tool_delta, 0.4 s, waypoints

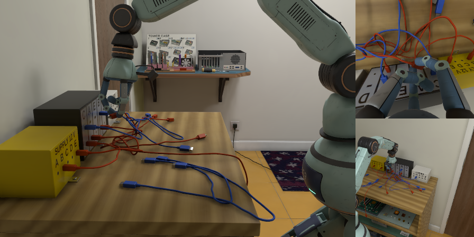R -169 233 914, -12 98 -15, -58 -20 -79, 18, tips 0 28 101, 12 2 143, -11 2 143. Base. Camera 1160, 0 26 96, 100 1 0

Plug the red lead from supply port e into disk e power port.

R483494500505473555485t500500500i480498489m520499489 B500500500
